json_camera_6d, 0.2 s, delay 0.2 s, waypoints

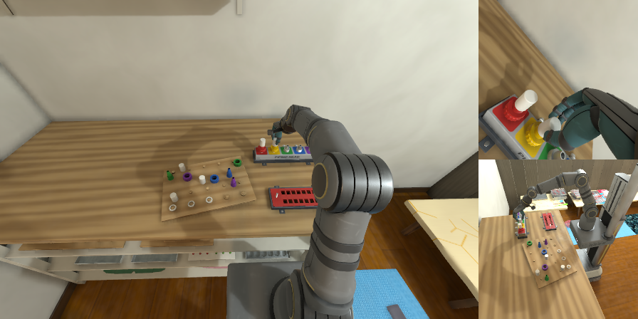R 155 -82 747, -1 67 74, -10 -74 66, 15, tips 12 24 104, 20 52 105, 5 51 105. Base. Camera 583, 0 -70 -72
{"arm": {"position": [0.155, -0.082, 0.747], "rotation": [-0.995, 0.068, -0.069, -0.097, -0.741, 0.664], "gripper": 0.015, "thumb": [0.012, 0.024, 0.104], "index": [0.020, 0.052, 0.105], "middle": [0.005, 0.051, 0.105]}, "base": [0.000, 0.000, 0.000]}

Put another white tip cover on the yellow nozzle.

{"arm": {"position": [0.155, -0.087, 0.744], "rotation": [-0.995, 0.067, -0.070, -0.097, -0.735, 0.671], "gripper": 0.018, "thumb": [0.012, 0.022, 0.104], "index": [0.021, 0.053, 0.105], "middle": [0.005, 0.052, 0.105]}, "base": [0.000, 0.000, 0.000]}
